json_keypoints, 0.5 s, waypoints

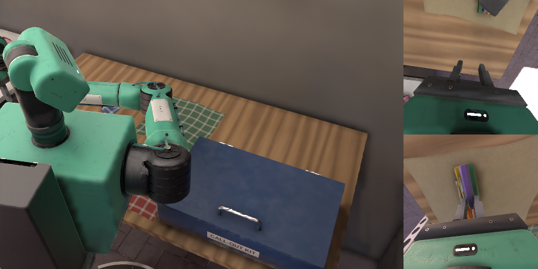R 431 250 58, 1 0 -100, 96 -27 1, 18. L 503 437 163, 0 0 -100, -96 27 0, 40. Base. Camera -495 -418 1041, 71 11 -69, 16 -99 1
{"right": {"points": [429.4, 250.0, 178.2, 412.5, 254.7, 58.0, 448.8, 244.6, 58.4]}, "left": {"points": [503.0, 436.8, 283.3, 474.1, 444.7, 163.4, 531.5, 428.6, 163.3]}, "base": [0.0, 0.0, 0.000]}

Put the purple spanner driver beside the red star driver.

{"right": {"points": [430.6, 249.8, 158.6, 405.5, 257.4, 38.6, 456.1, 243.0, 38.6]}, "left": {"points": [503.3, 437.3, 283.3, 474.1, 444.8, 163.4, 531.5, 428.7, 163.2]}, "base": [-0.2, 0.0, 0.000]}
